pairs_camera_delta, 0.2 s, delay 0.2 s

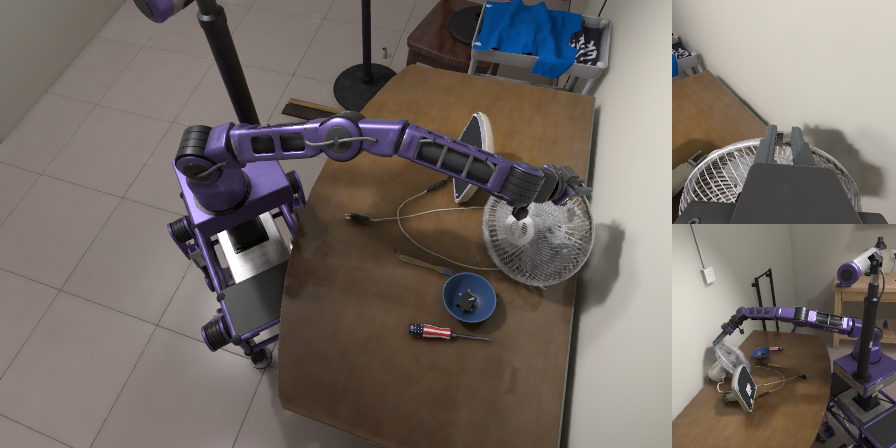R 542 -83 968, 80 -3 59, 38 79 -49, 17. Camera 1108, -8 -49 -87

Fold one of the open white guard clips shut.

position x=-9 y=-4 z=-7 rotation rx=+0.1 ry=+0.0 rz=+0.0
